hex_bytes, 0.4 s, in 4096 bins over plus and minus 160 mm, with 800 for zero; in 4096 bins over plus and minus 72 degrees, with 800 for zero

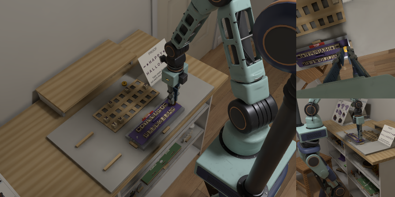R 87 1016 881, 0 100 0, 66 0 75, 12. Base. Camera 1095, -1 76 66, 100 2 0

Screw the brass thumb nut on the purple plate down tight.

7FF7FC800803800276E92800800800
